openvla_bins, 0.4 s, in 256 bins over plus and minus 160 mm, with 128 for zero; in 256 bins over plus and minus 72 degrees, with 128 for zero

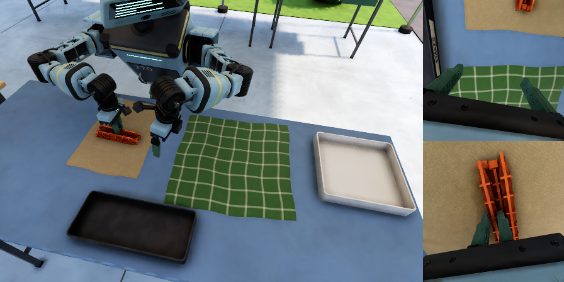R -379 -50 971, -3 65 76, -24 74 -63, 16. L -151 -3 786, -18 57 80, 36 -72 60, 110. Base. Camera 750, 3 -65 -76

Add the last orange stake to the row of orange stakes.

128 128 128 128 128 128 23 98 133 124 126 129 116 255 128 128 128
